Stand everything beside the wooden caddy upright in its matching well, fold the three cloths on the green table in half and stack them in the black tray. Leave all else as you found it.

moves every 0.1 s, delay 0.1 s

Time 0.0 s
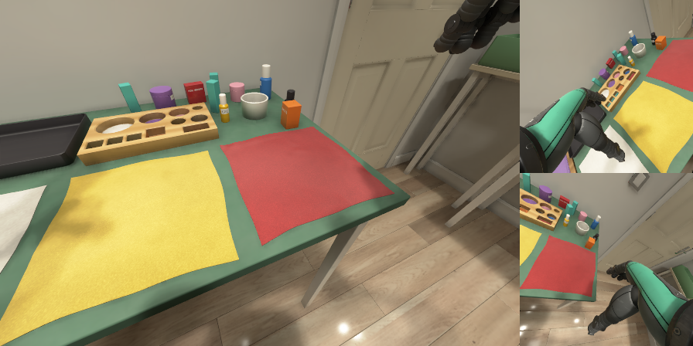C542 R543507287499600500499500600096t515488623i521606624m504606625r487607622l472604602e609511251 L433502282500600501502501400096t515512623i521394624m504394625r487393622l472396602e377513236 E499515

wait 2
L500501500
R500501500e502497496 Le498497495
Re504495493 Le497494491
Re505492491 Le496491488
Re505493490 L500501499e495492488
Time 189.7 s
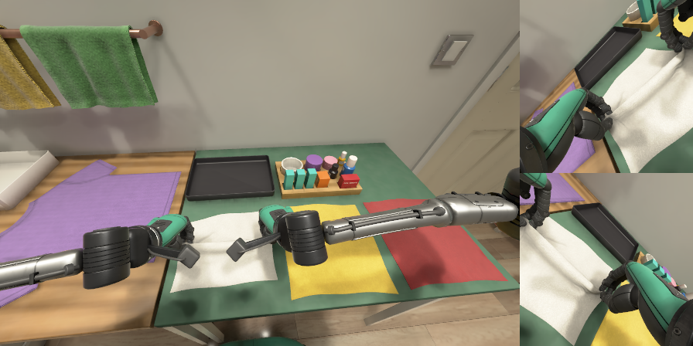C544 R511613310500600500473500596000t515545622i523556625m505554623r489543556l478542551e602550288 L458612303500600500492500400000t517454621i524442625m505445624r490457556l478458551e379545244 E495536

R500495501 L500495501499500501500
R500497501499501500500 L500497501
L500498501
R500499500
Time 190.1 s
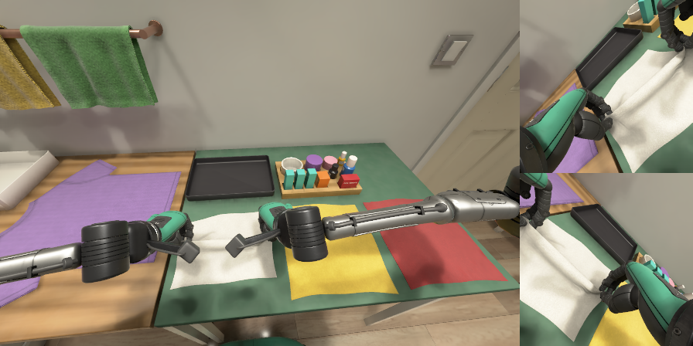C544 R511611310500600500474500597000t515545622i523556625m505554623r489543556l478542551e602549288 L458611303499600499492499400000t517454621i524442625m505445624r490457556l478458551e380545244 E495536

hold
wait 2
R500499500 L500499500
R500498501 L500498501
R500496502 L500496502
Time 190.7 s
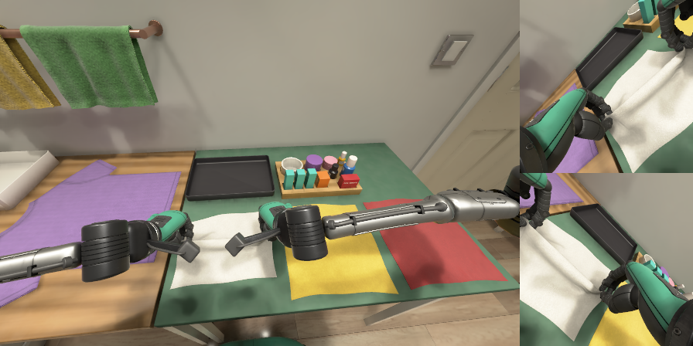C544 R511611310500600500474500597000t515545622i523556625m505554623r489543556l478542551e602549288 L458611304499600499492499400000t517454621i524442625m505445624r490457556l478458551e380545244 E495536

R500495502 L500495503
R500493503 L500493503
R500491503e500492502 L500491504
R500489504 L500489505
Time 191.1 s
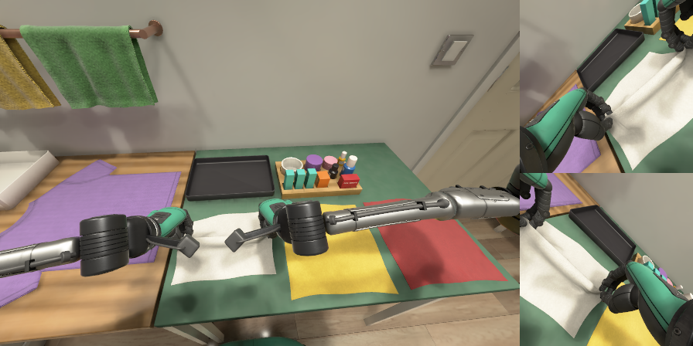C544 R511609311500600500474500597000t515545622i523556625m505554623r489543556l478542551e602548288 L458609305499600499492499400000t517454621i524442625m505445624r490457556l478458551e380544245 E495536

R500488505 L500487506
R500486506 L500485507501500499500
R500485507 L499484507
R499484507 L499484507
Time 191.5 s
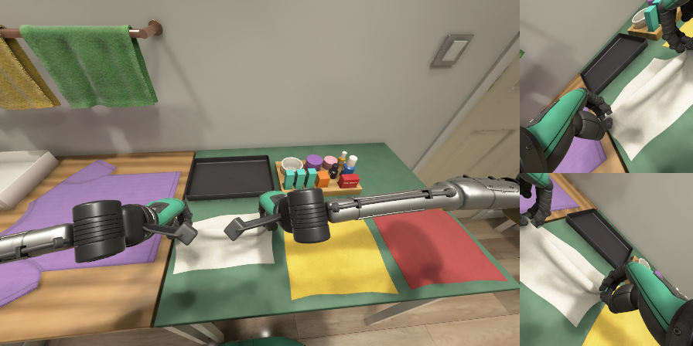C544 R511604313500600500474500597000t515545622i523556625m505554623r489543556l478542551e602545289 L458603307500600500492500400000t517454621i524442625m505445624r490457556l478458551e380543245 E495536

R500483507 L499483508
R500483507 L500483509
R500483508 L500483508
R500483508501499500500 L500483508
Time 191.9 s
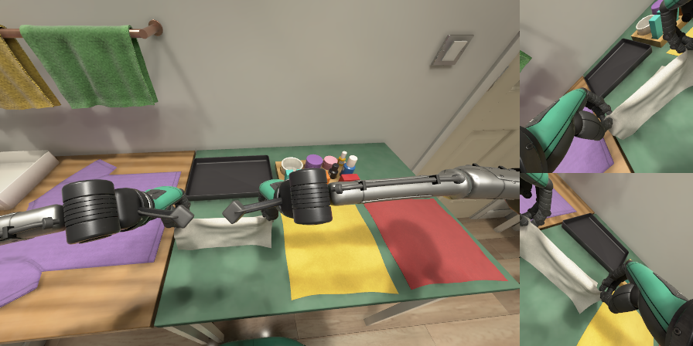C544 R511597316500600500474500597000t515545622i523556625m505554623r489543556l478542551e602542289 L458597310500600500492500400000t517454621i524442625m505445624r490457556l478458551e380541246 E495536

R500483507 L499483508e501491504
R500484507 L499483509
R499484508e499490502 L500483509
R499485510e498490502 L500484510
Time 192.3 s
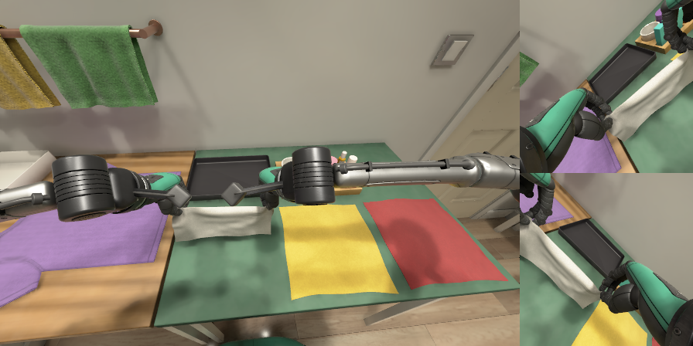C544 R511590319500600500473499596000t515545622i523556625m505554623r489543556l478542551e603539290 L458589314500600500492500400000t517454621i524442625m505445624r490457556l478458551e380537248 E495536

R499485512 L499485512
R499487513 L499487513
R499489514 L499489514
R499491515 L499490515
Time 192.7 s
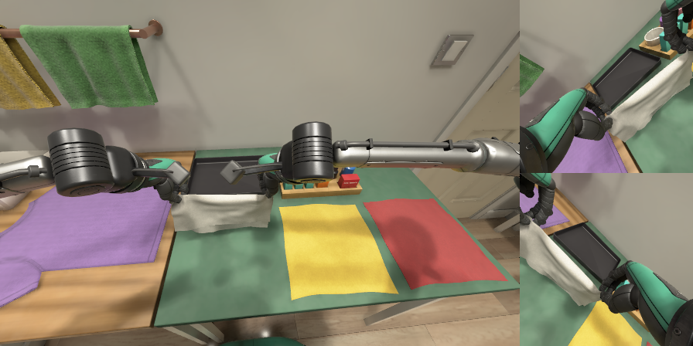C544 R510585324500600501473499596000t515545622i523556625m505554623r489543556l478542551e602536290 L457585318500600500492500400000t517454621i524442625m505445624r490457556l478458551e381536250 E495536

R499492516 L499491517501500500500
R499494516 L500493518
R499495516 L499495517
R499497516 L499497516
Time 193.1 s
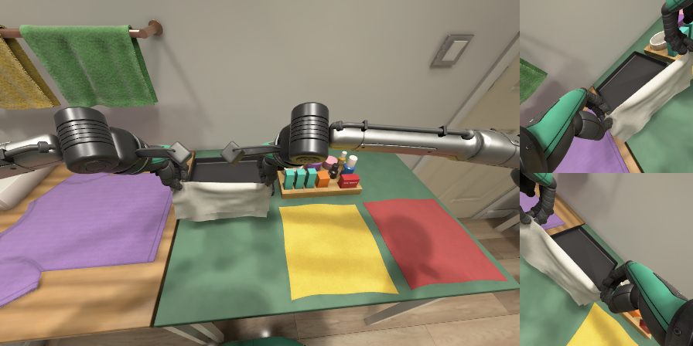C544 R510582330500600500473500596000t515545622i523556625m505554623r489543556l478542551e601535291 L457581325500600500492500400000t517454621i524442625m505445624r490457556l478458551e382535253 E495536

R499497514 L499498514
R499498512 L500499512
R499498510 L500499510
R500499508 L499499508
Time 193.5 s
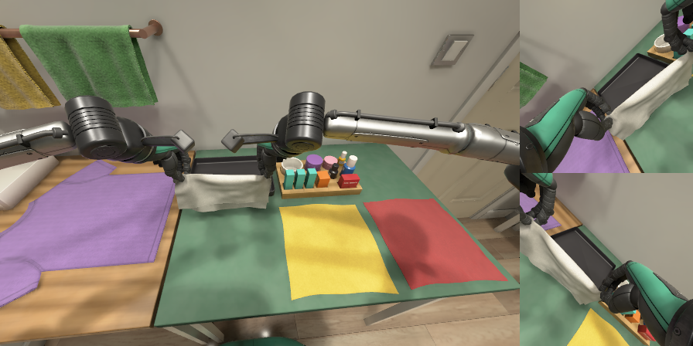C544 R510581336500600500473500596000t515545622i523556625m505554623r489543556l478542551e599535292 L457581331500600500492500400000t517454621i524442625m505445624r490457556l478458551e384535256 E495536

R500499506 L499499507
R500499504 L500499504
R500499503 L500499503
hold
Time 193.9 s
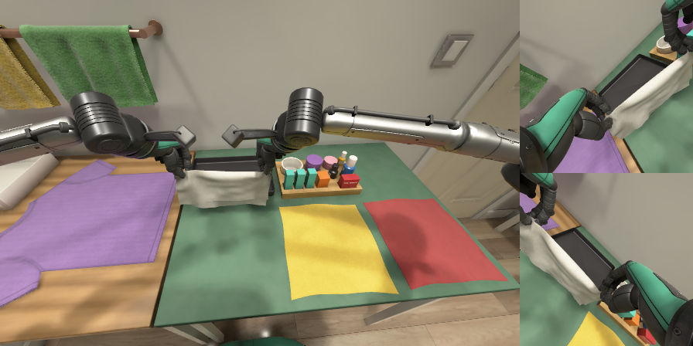C544 R509581338500600501473499596000t515545622i523556625m505554623r489543556l478542551e599535292 L457580333500600500492500400000t517454621i524442625m505445624r490457556l478458551e385535258 E495536

hold
hold
hold
hold
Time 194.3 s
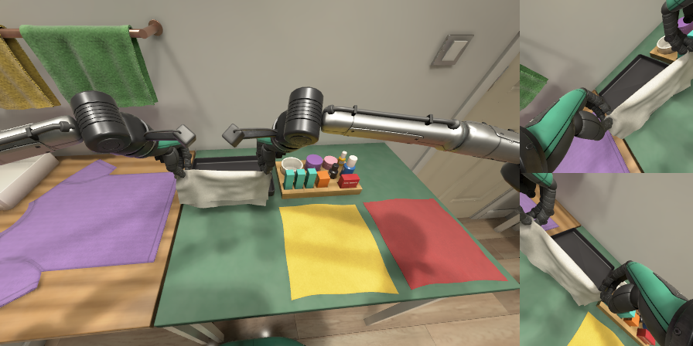C544 R510581338500600501473499596000t515545622i523556625m505554623r489543556l478542551e599535292 L456580333500600501492501400000t517454621i524442625m505445624r490457556l478458551e385535258 E495536

hold
hold
hold
hold
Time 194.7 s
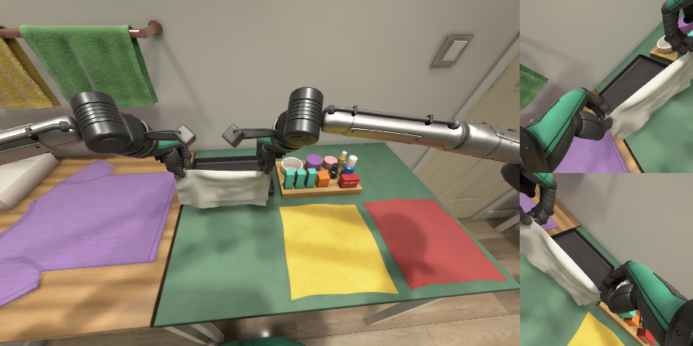C544 R510581338500600501473499596000t515545622i523556625m505554623r489543556l478542551e599535292 L456580333500600501492501400000t517454621i524442625m505445624r490457556l478458551e385535258 E495536

hold
R500500501 L500499501
R500500503e498496501 L500499503
R500500505 L501500505
R500499507 L501500507
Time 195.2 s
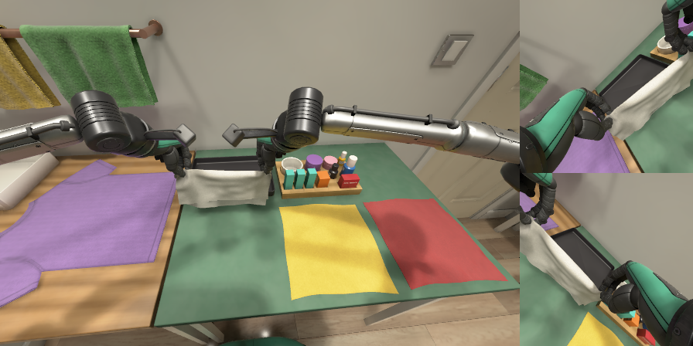C544 R510581339500600501473499596000t515545622i523556625m505554623r489543556l478542551e599535292 L456580334500600501492501400000t517454621i524442625m505445624r490457556l478458551e385535258 E495536

R500500508499500500500 L501500508
R500500510 L501499510
R500500512 L501500512
R501499513 L500500513e506497508
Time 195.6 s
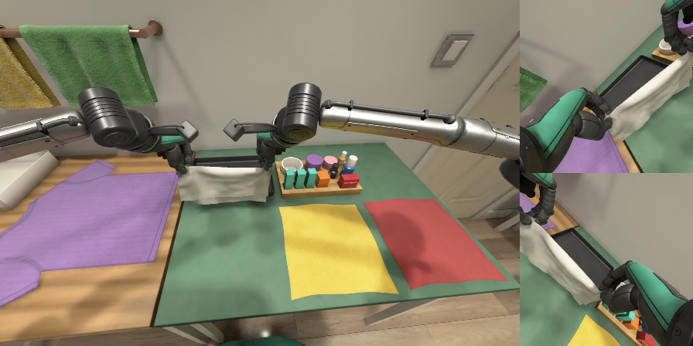C544 R510581342500600500473500596000t515545622i523556625m505554623r489543556l478542551e598535293 L457580337500600500492500400000t517454621i524442625m505445624r490457556l478458551e386536260 E495536

R501499514 L501500513
R501500514 L501500513
R500502513 L501502513
R500503513 L500503513
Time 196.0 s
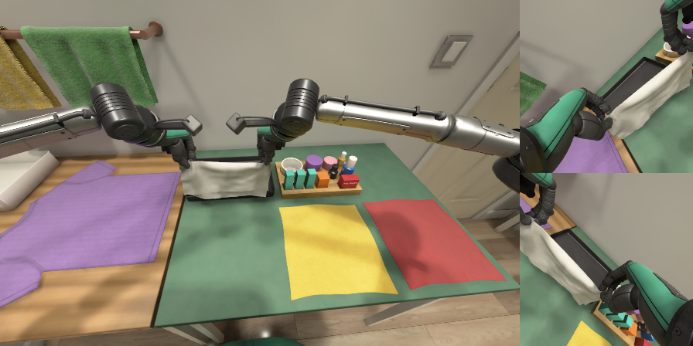C544 R510581348500600500473500596000t515545622i523556625m505554623r489543556l478542551e596535294 L457581343500600500492500400000t517454621i524442625m505445624r490457556l478458551e388535264 E495536

R500505512 L500505513500500500500
R500507511 L500507511
R500509509 L500509509
R500510508 L499510508500500500500
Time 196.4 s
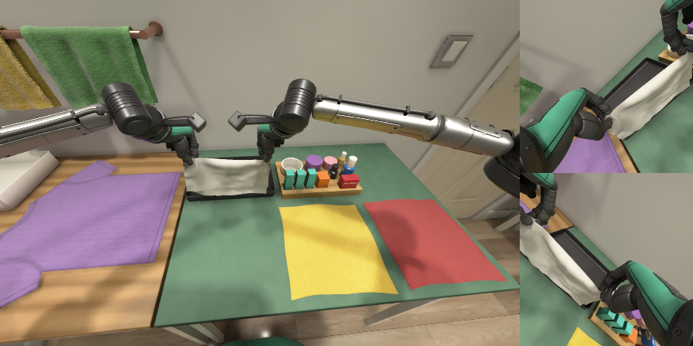C544 R510583353500600500473500596000t515545622i523556625m505554623r489543556l478542551e595536295 L457583348500600500492500400000t517454621i524442625m505445624r490457556l478458551e391536266 E495536

R499511507 L499512507
R499512508 L499512507
R499512508 L499511507
R499511508 L499510508
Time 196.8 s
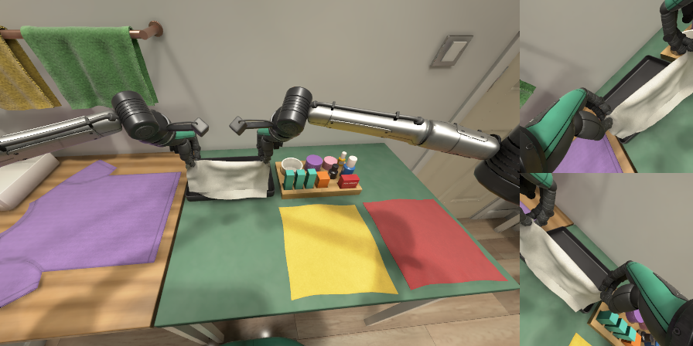C544 R510588356500600500473500596000t515545622i523556625m505554623r489543556l478542551e593538296 L457587351500600500492500400000t517454621i524442625m505445624r490457556l478458551e392538268 E495536

R499510508 L500510509
R499509509 L499511509
R499509510 L499510509
R499509510 L499509510
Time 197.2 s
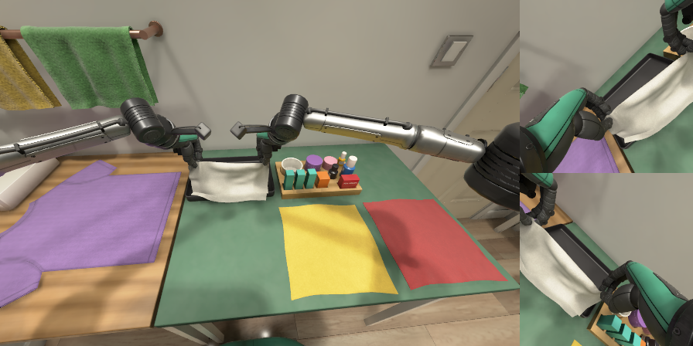C544 R509592360500600500473500596000t515545622i523556625m505554623r489543556l478542551e591540296 L456591355500600500492500400000t517454621i524442625m505445624r490457556l478458551e394540270 E495536

R499509510e494501503 L499509510
R499509510 L499509510e505500506
R499508511 L499509510
R499508511 L499507511
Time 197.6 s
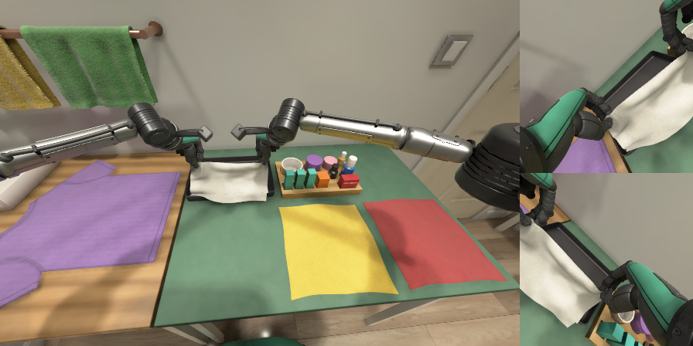C544 R509596364500600500473500596000t515545622i523556625m505554623r489543556l478542551e589541297 L456595359500600500492500400000t517454621i524442625m505446624r490457556l478458551e396541272 E495536

R499507511 L499507511
R499507511 L499507511
R499507511 L499507511
R499507511 L499507512
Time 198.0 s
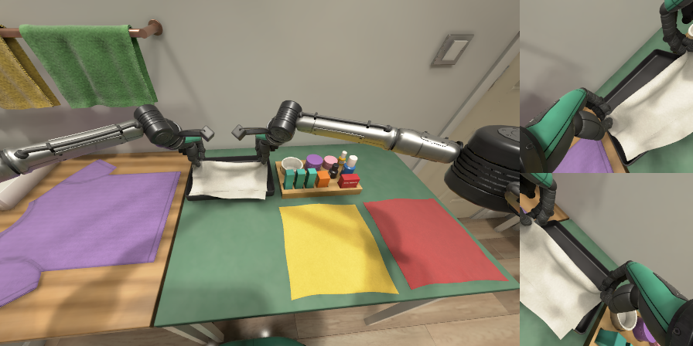C544 R509599368500600500473500596000t515545622i523556625m505554623r489543556l478542551e586542298 L456598363500600500492500400000t517454621i524442625m505446624r490457556l478458551e398542274 E495536

R498507511 L499507512
R499507512 L499507511
R499507512 L499507511
R499507511 L499508511
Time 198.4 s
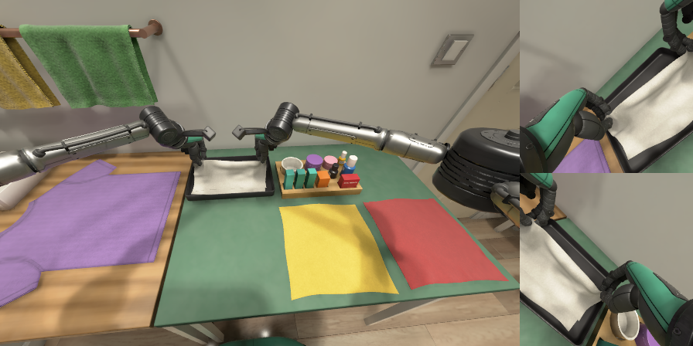C544 R508602373500600500473500596000t515545622i523556625m505554623r489543556l478542551e582544300 L455601368500600500492500400000t517454621i524442625m505446624r490457556l478458551e402544277 E495536

R499507511 L499508510
R499508510 L499508510
R499509510 L499508510
R499509510 L499508511
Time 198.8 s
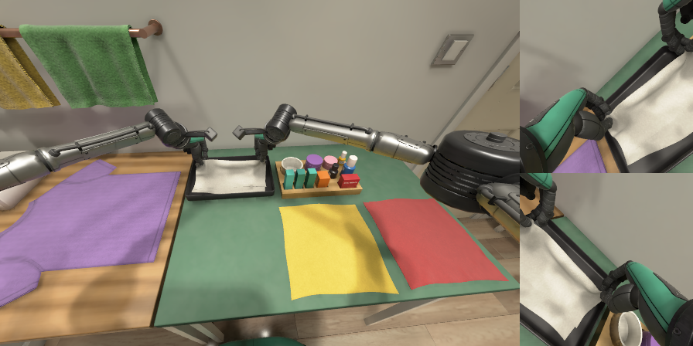C544 R508606378500600500473500596000t515545622i523556625m505554623r489543556l478542551e579546300 L455605373500600500492500400000t517454621i524442625m505446624r490457556l478458551e405545279 E495536

R498508511e489500503 L499509510
R499508510 L499509510
R498508510 L499510509
R499510509 L499509509
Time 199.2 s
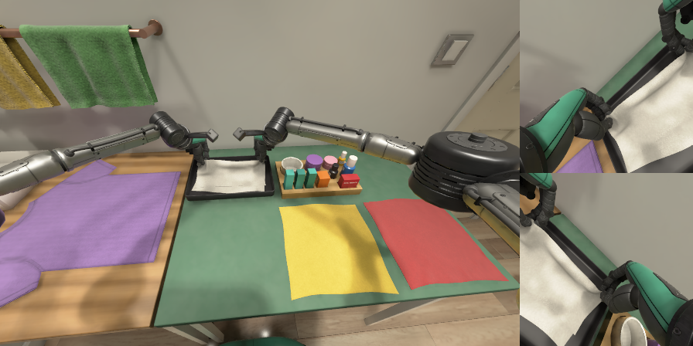C544 R507609382500600500473500596000t515545622i523556625m505554623r489543556l478542551e575546301 L454608377500600500492500400000t517454621i524442625m505446624r490457556l478458551e408547281 E495536

R499510509 L499509509
R500510508 L499509509
R499510507 L500510508
R499508507 L499509507
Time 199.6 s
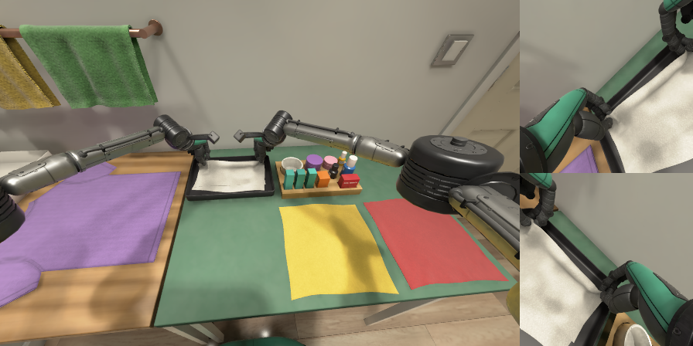C544 R507613385500600500473500596000t515545622i523556625m505554623r489543556l478542551e571549302 L454612380501600500492500400000t517454621i524442625m505446624r490457556l478458551e411549283 E495536

R499507506 L499508505
R500505505 L499505504
R500504504 L500504503
R500502502 L500502502
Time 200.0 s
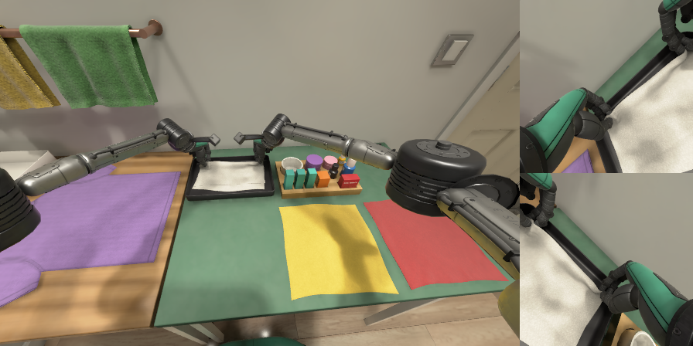C544 R507616388500600500473500596000t515545622i523556625m505554623r489543556l478542551e568550302 L454615383501600500492500400000t517454621i524442625m505446624r490457556l478458551e414551284 E495536

R499502501 L500502501
hold
R500500500 L500500500
hold
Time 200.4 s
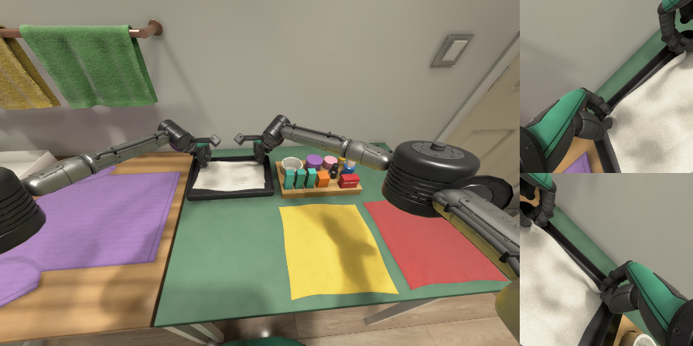C544 R507617389500600500473500596000t515545622i523556625m505554623r489543556l478542551e567551302 L454616384501600500492500400000t517454621i524442625m505446624r490457556l478458551e415551284 E495536

hold
R500499499
R500498499 L500498499
R501497498 L500497498
R501496497 L500496497
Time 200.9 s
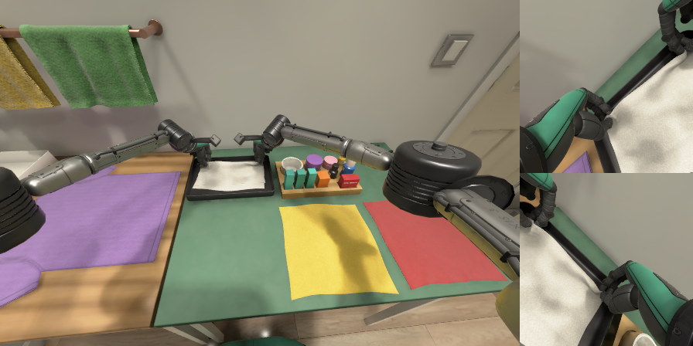C544 R507617388500600500473500596000t515545622i523556625m505554623r489543556l478542551e567551302 L454616383501600500492500400000t517454621i524442625m505446624r490457556l478458551e415551284 E495536

R501495495 L501494495e495494499
R500493494 L501493494
R501492493 L501491493
R501491492 L500492492499500501500
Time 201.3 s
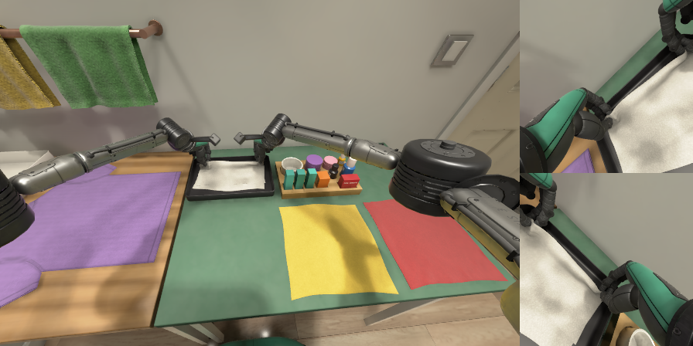C544 R507614386500600500473500596000t515545622i523556625m505554623r489543556l478542551e570550302 L454614381500600500492500400000t517454621i524442625m505446624r490457556l478458551e412549283 E495536

R501490492 L501490492
R501489492 L502490492
R501489491 L501489492
R502490490 L501489491
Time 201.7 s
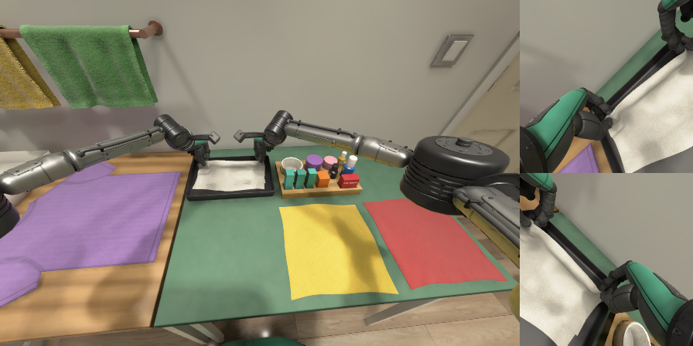C544 R507611383500600500473500596000t515545622i523556625m505554623r489543556l478542551e573548301 L454610378499600500492500400000t517454621i524442625m505446624r490457556l478458551e410548282 E495536

R501490490 L501489490
R501490490 L501490490
R501490491 L501491490
R501490491 L501491491
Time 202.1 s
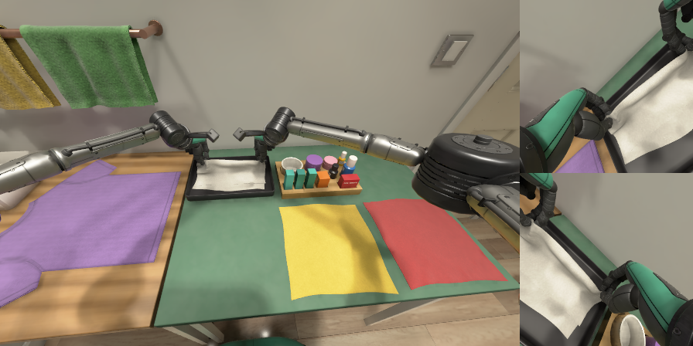C544 R508607379500600500473500596000t515545622i523556625m505554623r489543556l478542551e578546301 L455606374500600500492500400000t517454621i524442625m505446624r490457556l478458551e406546280 E495536

R501491490e508492499 L501490490
R501491489 L501490490
R502491489 L501490490
R502491490 L501491490
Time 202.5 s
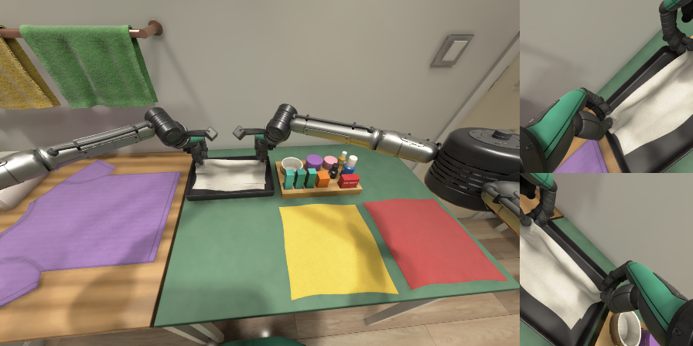C544 R508603375500600500473500596000t515545622i523556625m505554623r489543556l478542551e582544300 L455602370499600500492500400000t517454621i524442625m505446624r490457556l478458551e403544278 E495536

R501491490 L501492489
R501492489 L501492489
R501492488 L501492489
R501493488 L501492489e493493495
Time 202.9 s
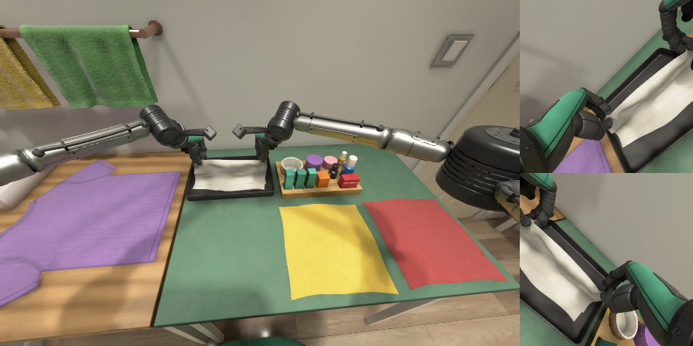C544 R509600371500600500473500596000t515545622i523556625m505554623r489543556l478542551e584543299 L455599366499600500492500400000t517454621i524442625m505446624r490457556l478458551e401543276 E495536

R501493489 L502493488
R501493488 L501493488
R502493488 L501494488
R501494489 L500494489
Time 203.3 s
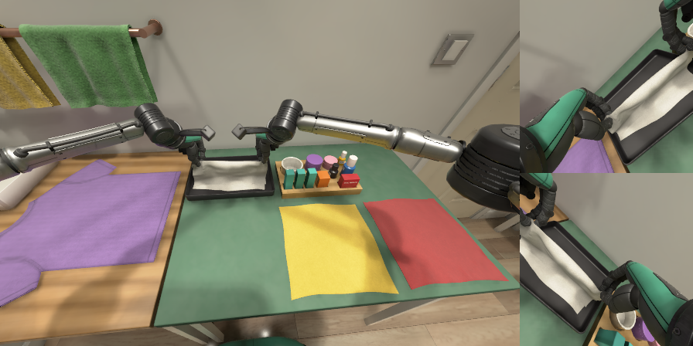C544 R509597366500600500473500596000t515545622i523556625m505554623r489543556l478542551e588541298 L456596361499600500492500400000t517454621i524442625m505446624r490457556l478458551e397541273 E495536

R501496490 L501495490
R501496491 L501496492
R501497493 L501497494
R500497495 L501497495
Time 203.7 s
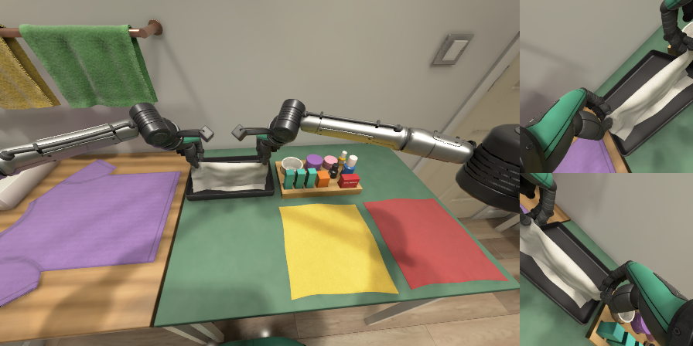C544 R509595362500600500473500596000t515545622i523556625m505554623r489543556l478542551e590541297 L456595358499600500492500400000t517454621i524442625m505445624r490457556l478458551e395540272 E495536

R500499496 L501498496
R500499497 L500499497
hold
hold
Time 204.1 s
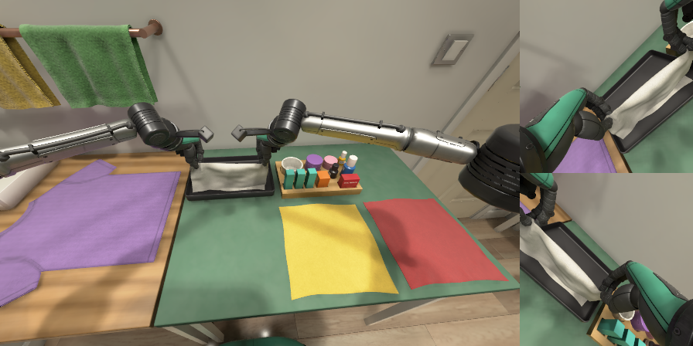C544 R509595361500600500473500596000t515545622i523556625m505554623r489543556l478542551e590541297 L456594356499600499492499400000t517454621i524442625m505445624r490457556l478458551e395540271 E495536

hold
L500499500
hold
hold
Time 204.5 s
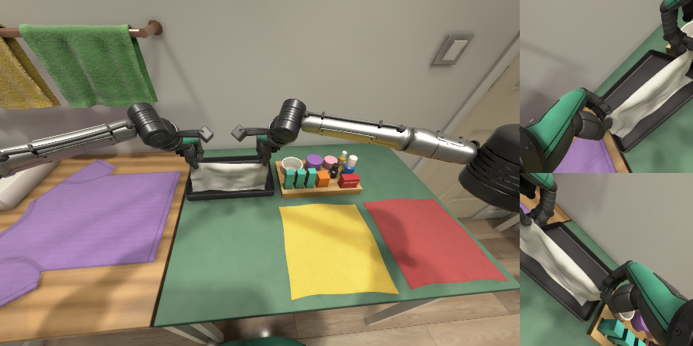C544 R509595361500600500473500596000t515545622i523556625m505554623r489543556l478542551e590541297 L456594356499600499492499400000t517454621i524442625m505445624r490457556l478458551e395540271 E495536

hold
hold
hold
hold
